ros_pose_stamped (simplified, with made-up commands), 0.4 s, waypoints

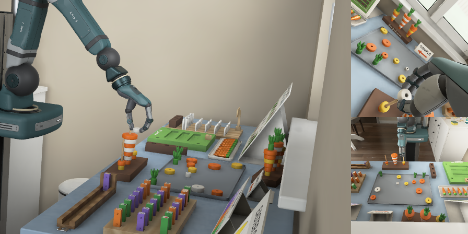R 493 -35 132, 1 0 -100, 99 -12 1, 21, tips 15 28 124, 23 64 125, 7 65 125. Base. Camera 1016 -1806 515, -22 96 -18, 97 24 10
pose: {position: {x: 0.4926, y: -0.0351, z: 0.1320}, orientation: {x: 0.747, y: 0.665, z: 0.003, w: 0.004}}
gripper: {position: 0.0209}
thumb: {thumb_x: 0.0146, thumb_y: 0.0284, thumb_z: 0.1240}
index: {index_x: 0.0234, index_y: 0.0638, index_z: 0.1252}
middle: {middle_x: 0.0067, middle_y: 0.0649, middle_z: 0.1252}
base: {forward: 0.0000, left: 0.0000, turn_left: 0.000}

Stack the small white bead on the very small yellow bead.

pose: {position: {x: 0.4861, y: -0.0320, z: 0.1285}, orientation: {x: 0.746, y: 0.666, z: -0.002, w: -0.001}}
gripper: {position: 0.0062}
thumb: {thumb_x: 0.0156, thumb_y: 0.0354, thumb_z: 0.1220}
index: {index_x: 0.0234, index_y: 0.0598, index_z: 0.1242}
middle: {middle_x: 0.0067, middle_y: 0.0599, middle_z: 0.1232}
